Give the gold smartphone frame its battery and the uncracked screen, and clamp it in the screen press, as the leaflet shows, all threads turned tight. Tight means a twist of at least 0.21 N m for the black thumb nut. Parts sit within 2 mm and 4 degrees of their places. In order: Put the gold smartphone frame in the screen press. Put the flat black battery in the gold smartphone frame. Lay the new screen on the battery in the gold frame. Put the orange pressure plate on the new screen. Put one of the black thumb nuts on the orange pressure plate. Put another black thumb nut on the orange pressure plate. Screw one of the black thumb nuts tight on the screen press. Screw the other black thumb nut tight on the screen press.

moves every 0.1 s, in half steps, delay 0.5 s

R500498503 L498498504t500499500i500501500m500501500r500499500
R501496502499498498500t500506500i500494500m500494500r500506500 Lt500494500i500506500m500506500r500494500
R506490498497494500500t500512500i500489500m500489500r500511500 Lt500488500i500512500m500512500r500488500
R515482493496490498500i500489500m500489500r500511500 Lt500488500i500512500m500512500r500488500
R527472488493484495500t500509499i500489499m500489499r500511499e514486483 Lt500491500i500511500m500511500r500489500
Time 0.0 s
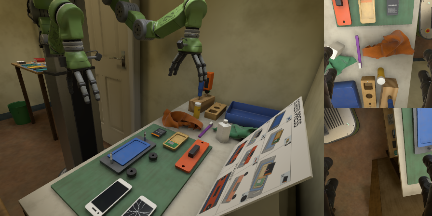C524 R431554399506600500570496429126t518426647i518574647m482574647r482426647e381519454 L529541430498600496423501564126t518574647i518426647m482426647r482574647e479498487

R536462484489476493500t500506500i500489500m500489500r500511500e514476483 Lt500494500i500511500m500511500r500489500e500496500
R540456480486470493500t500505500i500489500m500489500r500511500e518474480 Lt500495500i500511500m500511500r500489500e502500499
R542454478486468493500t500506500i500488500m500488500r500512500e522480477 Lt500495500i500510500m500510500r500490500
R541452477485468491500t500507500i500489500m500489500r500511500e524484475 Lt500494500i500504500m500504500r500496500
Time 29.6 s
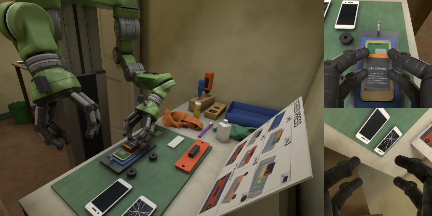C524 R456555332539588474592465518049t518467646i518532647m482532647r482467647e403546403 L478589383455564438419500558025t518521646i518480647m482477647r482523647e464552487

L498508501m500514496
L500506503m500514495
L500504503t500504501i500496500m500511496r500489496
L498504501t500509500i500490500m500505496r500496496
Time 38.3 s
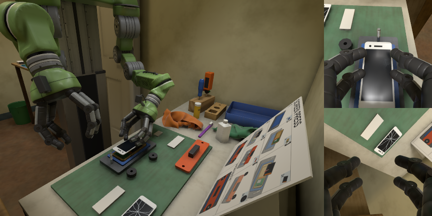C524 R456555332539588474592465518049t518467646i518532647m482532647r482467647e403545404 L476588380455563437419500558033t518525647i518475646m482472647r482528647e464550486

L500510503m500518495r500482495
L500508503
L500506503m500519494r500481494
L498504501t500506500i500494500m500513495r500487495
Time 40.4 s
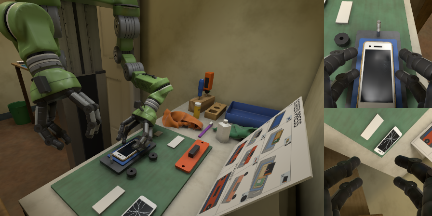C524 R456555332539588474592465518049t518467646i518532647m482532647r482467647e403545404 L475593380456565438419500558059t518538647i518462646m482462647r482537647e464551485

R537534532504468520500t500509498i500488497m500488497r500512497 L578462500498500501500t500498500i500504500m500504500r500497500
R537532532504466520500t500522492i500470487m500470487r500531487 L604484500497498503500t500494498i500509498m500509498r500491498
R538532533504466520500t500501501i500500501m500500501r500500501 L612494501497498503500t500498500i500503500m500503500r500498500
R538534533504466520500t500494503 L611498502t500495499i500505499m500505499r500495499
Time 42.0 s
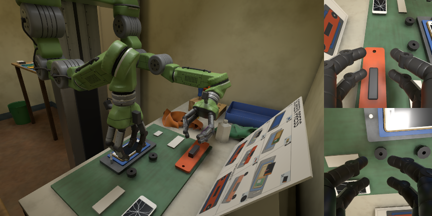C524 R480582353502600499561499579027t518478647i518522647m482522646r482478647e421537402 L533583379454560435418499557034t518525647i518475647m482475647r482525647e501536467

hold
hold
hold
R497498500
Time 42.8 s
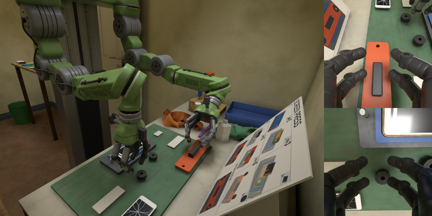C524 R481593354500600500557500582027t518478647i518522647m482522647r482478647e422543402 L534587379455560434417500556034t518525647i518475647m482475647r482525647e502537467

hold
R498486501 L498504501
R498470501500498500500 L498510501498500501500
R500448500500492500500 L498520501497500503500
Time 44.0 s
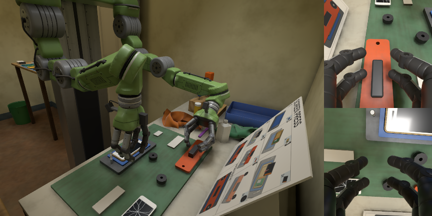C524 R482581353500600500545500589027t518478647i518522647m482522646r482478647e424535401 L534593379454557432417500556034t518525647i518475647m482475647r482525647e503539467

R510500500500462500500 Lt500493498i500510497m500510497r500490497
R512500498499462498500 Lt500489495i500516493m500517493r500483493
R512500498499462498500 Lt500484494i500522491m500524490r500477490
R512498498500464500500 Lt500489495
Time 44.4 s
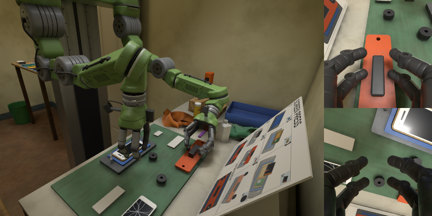C524 R485580353500600500518500598027t518478647i518522647m482522646r482478647e426532400 L534595379454559433418500557024t518520647i518479647m482479647r482520647e503540466

R512496498500464500500 Lt500497499i500506498m500518493r500482493
R512498498499462498500e511484494 Lt500504502i500496502m500508498r500492498e503500497
R510498500499462498500e511492494 L498496501t500507502i500491503m500503499r500497499
R510498500500462500500e513500494 L498494501t500506502i500492503
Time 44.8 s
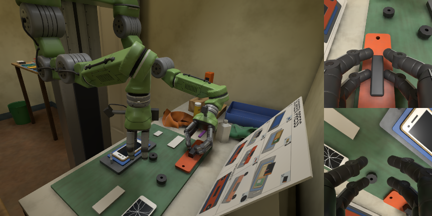C524 R488580352500600500490500599027t518478647i518522647m482522646r482478647e428531399 L534596379455560434417500556000t518509644i518493643m482484646r482515646e502540466

R512498498500462500500 L498490501t500498499i500502499m500512496r500488495
R513498497499464498500 L498482501t500490496i500514494m500520491r500480491
R512498498499464498500e512502493 L497478503t500488495i500517492m500522490r500478490
R510498500500462500500e512502493 L497472503i500512494r500478490
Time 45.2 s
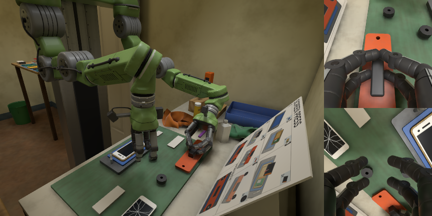C524 R491580351500600500463500593027t518478647i518522647m482522646r482478647e430528398 L534595379455560434418500557000t518509644i518494643m482484646r482516646e502540466

R510498500500462500500e515500490 L496464501t500500499i500501500m500513495r500487495
R512498498500462500500 L490442503500500500500t500507502i500491503m500503499r500497499
R512500498499462498500e514504491 L476430509
R510498500499462498500 L446442519i500492503
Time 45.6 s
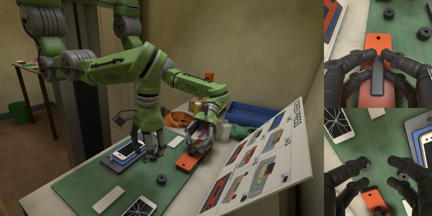C524 R494580351500600500439500579027t518478647i518522647m482522647r482478647e433528396 L534593379455560434417500556000t518508643i518495642m482484646r482515646e502540467

R509498498499462498500 L412466528t500496499i500504499m500512496r500488496
R509496498500464500500 L395486532t500489495i500514493m500520491r500480491
R510498500500464500500e514500491 L391492528500504503500t500488495i500517492m500522490r500478490
R512506498499462498500e512508493 L389500516i500512494r500478490
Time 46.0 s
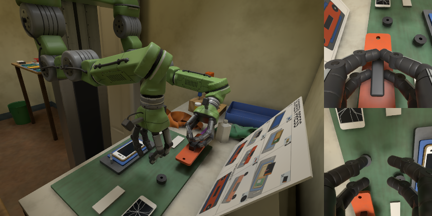C524 R497580350499600500419499559027t518478647i518522647m482522647r482478647e435528395 L533584379455560434417500556002t518511644i518492643m482484646r482516646e499537468

R513516497499464498500e511508494 L389502504t500497499i500505498m500518493r500482493
R510536497499472498500 L390500489500504500500t500504502i500495503m500508498r500492498
R504556499500480500500e503512497 L391500478t500507503i500491504m500503499r500497499e455526514
R500554500e502502499 L397498473e465526508
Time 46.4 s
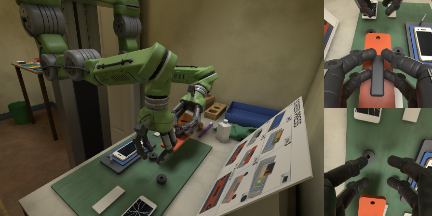C524 R499580349499600500406499534027t518478647i518522647m482522646r482478647e438527394 L515577385456561434417501556000t518507643i518495642m482484646r482515646e482542478

R498538501499496498500 L409498474500502503500t500499499i500502498m500512495r500488495
R498516501 L435500481t500490495i500514493m500520491r500480491
L460504489498502501500t500488495i500516492m500522490r500478490
L482502497i500512495r500478490
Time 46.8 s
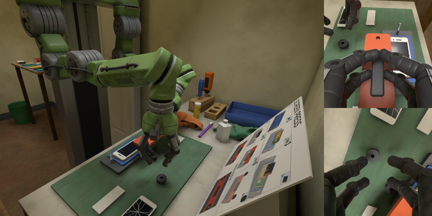C524 R502584349500600500401500513028t518478647i518522647m482522647r482478647e439528393 L495578385455561435418500557000t518508643i518495642m482484646r482515646e472545483

R500500503 Lt500497499i500504499m500518493r500482493
Lt500504502i500495503m500508498r500492498
L498498501t500507502i500490503m500503499r500497499
R497498503 Li500491503
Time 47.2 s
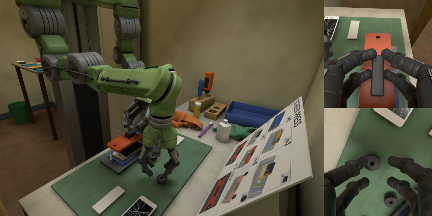C524 R502593348500600500400500508028t518478647i518522647m482522647r482478647e439529393 L477578379454561435418500558000t518509643i518493642m482484646r482515646e465548485

Lt500501500i500499500m500508497r500492497
L498502501502500499500t500492497i500511496m500517493r500483493
L498506501503500497500t500488495i500517492m500522490r500477490
L498508501503502497500t500490496r500478490
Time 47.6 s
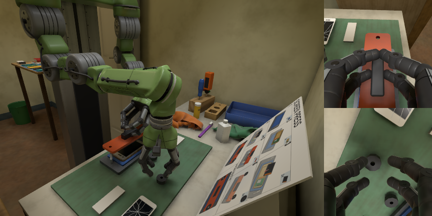C524 R502593349500600500400500508028t518478647i518522647m482522647r482478647e439530393 L474578379453560435419500558000t518508643i518495642m482484646r482515646e464549486

L497508500503502497500t500495498i500507497m500520492r500480491
L497508500t500503501i500497501m500510496r500490496
L498508501t500507503i500490504m500503499r500497499
L500510503
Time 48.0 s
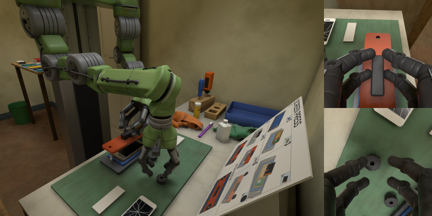C524 R502593349500600500400500508028t518478647i518522647m482522647r482478647e439530394 L474579379453560435419500558004t518511644i518491644m482484646r482516646e464549485

L500510503t500501500i500499500m500510496r500490496
L500510503t500491496i500512494m500519492r500481492
L498510501t500488494i500517492m500522490r500478490
L498508501t500490496
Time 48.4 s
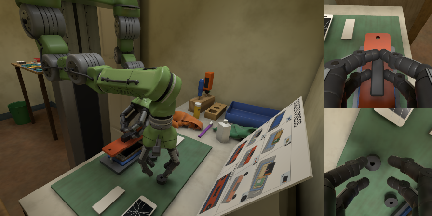C524 R502593349500600500400500508028t518478647i518522647m482522647r482478647e439530394 L474581378454563437419500559000t518509643i518494642m482484646r482515646e465549485

L498508501t500496498i500507497m500520492r500480491
L500510503t500503501i500497502m500510497r500490496
L500510503t500507502i500490504m500503499r500497499
L500510503
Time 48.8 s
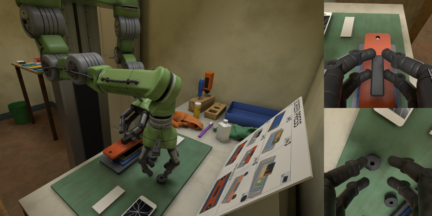C524 R502593349500600500400500508028t518478647i518522647m482522647r482478647e439530394 L474583378454563437419500559003t518511644i518491643m482484646r482515646e465550485

L498508501t500500501i500499500m500510496r500490496
L498508501t500491497i500512495m500519492r500481492
L497506503t500488495i500517492m500522490r500478490
Li500513494
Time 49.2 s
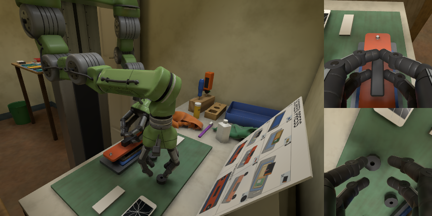C524 R502593349500600500400500508028t518478647i518522647m482522647r482478647e439530394 L474586378454563437419500559000t518509643i518495642m482484646r482515646e464551485

L498500501t500496498i500507497m500520492r500480492
Lt500503501i500497502m500510497r500490497
Lt500507503i500490504m500503499r500497499
hold
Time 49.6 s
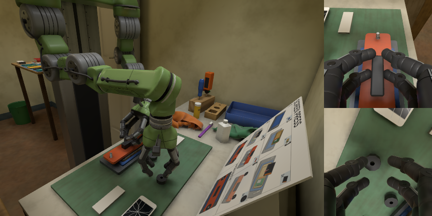C524 R502593349500600500400500508028t518478647i518522647m482522647r482478647e439530394 L474588378454563437419500559000t518508643i518494642m482484646r482515646e464551485

Lt500501500i500499500m500510497r500490496
Lt500491496i500512494m500519492r500481492
L500500503t500488494i500517492m500522490r500478490
Lt500491496r500478490
Lt500496498i500507497m500519491r500480491
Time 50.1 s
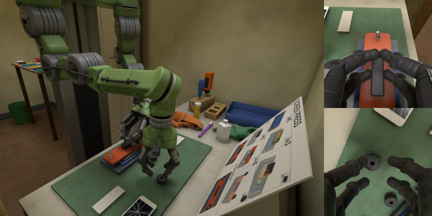C524 R502593349500600500400500508028t518478647i518522647m482522647r482478647e439530394 L474589378454563437419500559005t518511645i518491644m482484646r482516646e464551485

Lt500503502i500497502m500510497r500490497
Lt500507503i500490504m500503499r500497499
hold
L498500501
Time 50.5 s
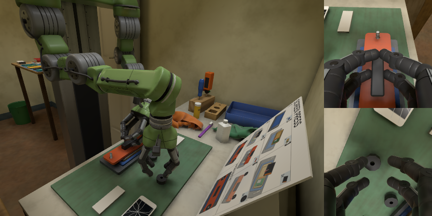C524 R502593349500600500400500508028t518478647i518522647m482522647r482478647e439530394 L474589378454563437419500559000t518507642i518496641m482485646r482515646e464551485

Lt500504500i500494501m500501499r500499499
Lt500508501i500491501m500495500r500505500
Lt500511501i500488501m500492500r500509500
Li500491501m500491501r500509501
Lm500494501
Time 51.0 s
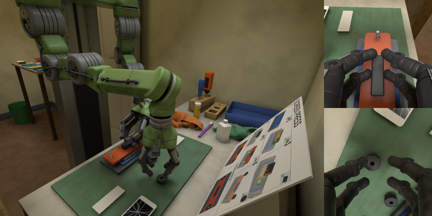C524 R502593349500600500400500508028t518478647i518522647m482522647r482478647e439530394 L474589378454563437419500559010t518513645i518488645m482484646r482516646e464551485

hold
Lr500501500
hold
hold
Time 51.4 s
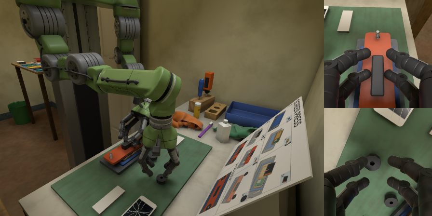C524 R502593349500600500400500508028t518478647i518522647m482522647r482478647e439530394 L474589378454563437419500559029t518523646i518478646m482479646r482522646e464551485

R503502500
R506508501e509510495 Le502498499
R508516501e511518494 Le502496499
R510522500
R507526499
R503526500
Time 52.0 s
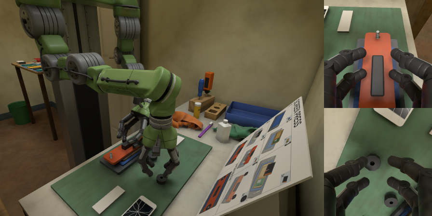C524 R502593349500600500400500508028t518478647i518522647m482522647r482478647e439530393 L474589378454563437419500559034t518525646i518475646m482474647r482526647e464551485

R500520503
R497514503500502500500t500503500i500497500m500497500r500503500
R498508501500504500500t500505500i500495500m500495500r500505500
R498502501500506500500t500505500i500495500r500505500
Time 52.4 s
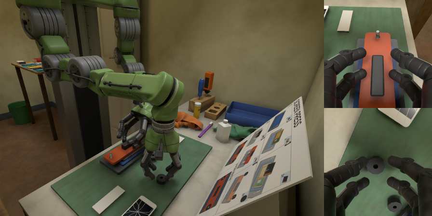C524 R504596348500600500400500508028t518478647i518522647m482522647r482478647e441532393 L474589378454563437419500559034t518525646i518475646m482474647r482526647e464551485

R498498501499506498500t500505500i500495500m500495500r500505500
Rt500505500i500495500m500495500r500505500
Rt500505500i500495500m500495500r500505500
Rt500505500i500495500m500495500r500506500
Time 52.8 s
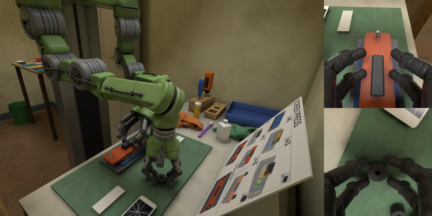C524 R504602348499600500400499509025t518480647i518521647m482521647r482479647e441534392 L474589378454563437419500559034t518525646i518475646m482474647r482526647e464551485

Rt500505500i500495500m500495500r500506500
Rt500500499i500494500m500500499r500506500
Rt500499499i500494499m500501499r500507499
Ri500493499r500507499
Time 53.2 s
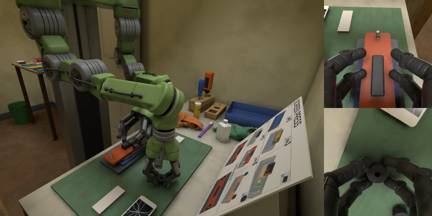C524 R504602348500600500401500512013t518486647i518515647m482515647r482485647e441535393 L474589378454563437419500559034t518525646i518475646m482474647r482526647e464551485

Rt500504499i500495498m500495499r500506498
Rt500509497i500487494m500487496r500513494
R498494501t500514495i500480490m500480492r500520489
R498486501t500514494i500478489m500480491r500522488
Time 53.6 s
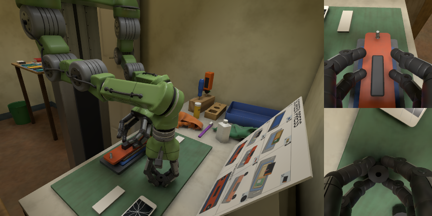C524 R504602348500600500401500512007t519488647i518512648m482513647r482489648e441535393 L474589378454563437419500559034t518525646i518475646m482474647r482526647e464551485

R498476501m500480491
R497466503
R497442503e500480497
R490424500501498502500r500521490e496478498 L498496501t500498500i500502500m500503500r500497500
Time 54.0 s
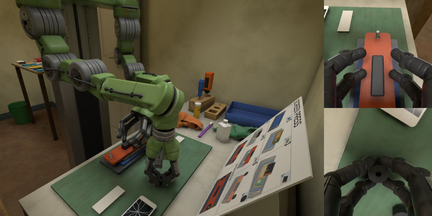C524 R504602348500600500401500512005t519489646i518510647m482513647r482491648e441535393 L474589378454563437419500559034t518525646i518475646m482474647r482526647e464551485

R469428500501496502500e484486500 L498484501502500499500i500503500m500504499r500496499
R445448499501492502500e464494506 L501472502503500497500t500493498i500510497m500511497r500489497e504498492
R426472499500490500500 L509460498511502491500t500499500i500501500m500502500r500498500
R418490498501490502500 L520460496520502483500t500495499i500507498m500508498r500493498
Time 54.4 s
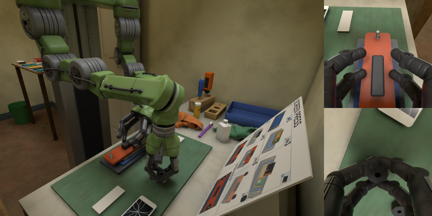C524 R504596348500600499401500512000t520496644i518507646m482504644r482492646e440532393 L474589378454563437419500559034t518525646i518475646m482474647r482526647e464551485

R417494496501490502500 L528468493526502478500t500501501i500497501m500496501r500503501
R418498495501490502500 L531484493529504476500t500501501i500498501m500497501r500503501
R418498498501490502500 L532492492529504476500
R417498496500488503500e453512515 L532496492531504475500i500498501
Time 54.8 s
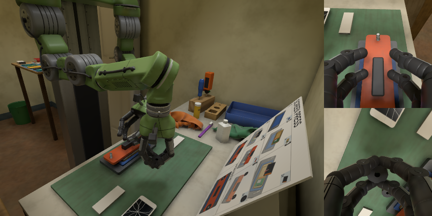C524 R499583348501600500400501509000t520496644i518507646m482505644r482492647e436531394 L474586378454564438419500559028t518523646i518478646m482479646r482522646e465550484

R417496496500488503500e456518516 L531498493531504475500
R418498498503490503500e457520514 L531496493529504476500
R418498498503490503500e459516516 L532496492529502476500
R423498498501490502500e463516515 L532498492531502475500
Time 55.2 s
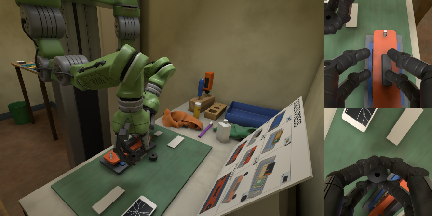C524 R482582347501600500400501501000t520496644i518507646m482505644r482492647e424533398 L480580377463579451421501561025t518521646i518480646m482480646r482520646e468543476

R439498498500492503500 L531502493531504475500
R459498500500494503500 L529512494528504477500
R477498501e494494502 L525534495520502481500e503504456
Re499494498 L516556497514502486500e499526470
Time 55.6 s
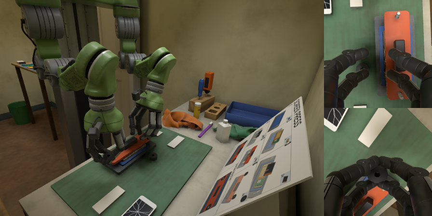C524 R464581346501600500400501493000t520496644i518507646m482505644r482492647e413537402 L487580376477593471423501564027t518522647i518478646m482478647r482522646e471535463

R498498504501500502500 L507556502
L503540503500500497500
L498522504
L497506503499500498500
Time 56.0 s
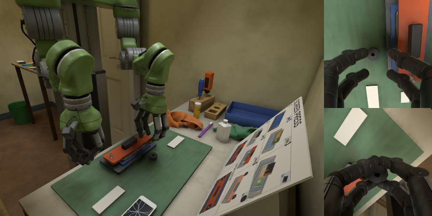C524 R451581345501600500401501487000t520496644i518507646m482505644r482492647e407538406 L495582374495600495425499566027t518522647i518478646m482478647r482522646e473529449

hold
hold
hold
hold
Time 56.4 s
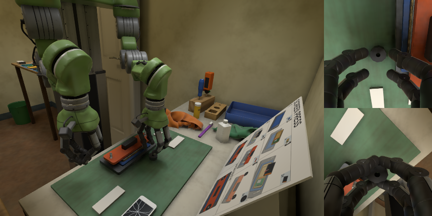C524 R451581345500600500401500487000t520496644i518507646m482505644r482492647e407538406 L497593374499600501425499566027t518522647i518478646m482478647r482522646e473533447

R503500503 L501498504
Re505522496
Re503520495 L501498504e502498499
Le503498497
hold
